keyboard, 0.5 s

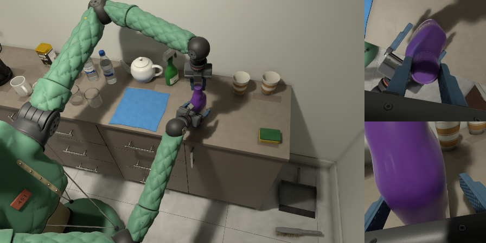R 25 1003 817, 48 35 81, 86 0 -51, 96. L 24 864 819, -1 100 0, 100 1 -9, 38. Camera 1123, -4 80 59, 100 5 0

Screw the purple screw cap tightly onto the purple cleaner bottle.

R> x45 L> s1 x10
